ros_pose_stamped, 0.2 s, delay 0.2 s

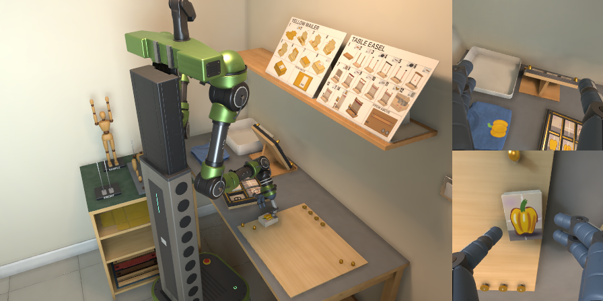R 271 -259 79, 0 0 -100, 11 99 0, 64, tips 0 -41 146, 12 41 147, -12 40 147. L 474 324 516, 82 -18 -55, -14 -98 11, 126, tips 0 75 145, 12 -74 147, -12 -74 147. Base. Camera -790 -1274 1268, 54 67 -50, 77 -64 -3
right_pose: {position: {x: 0.2711, y: -0.2586, z: 0.0794}, orientation: {x: -0.056, y: -0.998, z: -0.002, w: 0.001}}
right_gripper: {position: 0.0643}
right_thumb: {thumb_x: 0.0000, thumb_y: -0.0410, thumb_z: 0.1455}
right_index: {index_x: 0.0115, index_y: 0.0408, index_z: 0.1465}
right_middle: {middle_x: -0.0115, middle_y: 0.0401, middle_z: 0.1467}
left_pose: {position: {x: 0.4744, y: 0.3236, z: 0.5161}, orientation: {x: 0.880, y: -0.038, z: 0.467, w: 0.083}}
left_gripper: {position: 0.1261}
left_thumb: {thumb_x: 0.0000, thumb_y: 0.0752, thumb_z: 0.1454}
left_index: {index_x: 0.0115, index_y: -0.0741, index_z: 0.1465}
left_middle: {middle_x: -0.0115, middle_y: -0.0741, middle_z: 0.1465}
base: {forward: 0.0000, left: 0.0000, turn_left: 0.000}

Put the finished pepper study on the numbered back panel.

right_pose: {position: {x: 0.2712, y: -0.2640, z: 0.0771}, orientation: {x: -0.065, y: -0.998, z: 0.000, w: -0.002}}
right_gripper: {position: 0.0648}
right_thumb: {thumb_x: 0.0000, thumb_y: -0.0412, thumb_z: 0.1455}
right_index: {index_x: 0.0115, index_y: 0.0407, index_z: 0.1465}
right_middle: {middle_x: -0.0115, middle_y: 0.0410, middle_z: 0.1465}
left_pose: {position: {x: 0.4744, y: 0.3235, z: 0.5162}, orientation: {x: 0.879, y: -0.038, z: 0.467, w: 0.082}}
base: {forward: 0.0001, left: 0.0000, turn_left: 0.000}
